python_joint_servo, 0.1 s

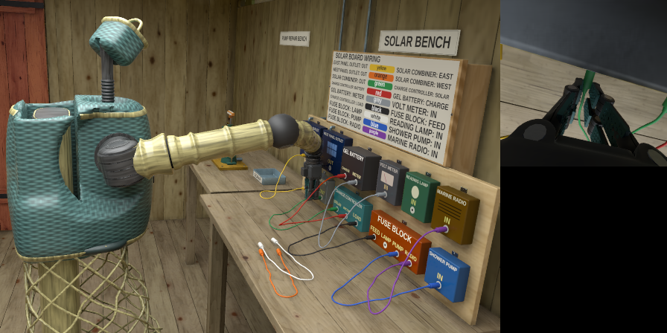R joints 104 11 63 68 109 71 -123, 906 52 90, 6 -1 -100, -8 -100 0, 14. Torso joints 654. Base. Camera -94 -1675 726, 36 90 -26, 93 -36 5
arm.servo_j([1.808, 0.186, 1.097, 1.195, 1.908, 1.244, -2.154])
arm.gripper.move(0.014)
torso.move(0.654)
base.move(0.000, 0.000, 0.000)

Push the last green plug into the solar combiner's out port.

arm.servo_j([1.800, 0.178, 1.100, 1.166, 1.908, 1.245, -2.174])
arm.gripper.move(0.000)
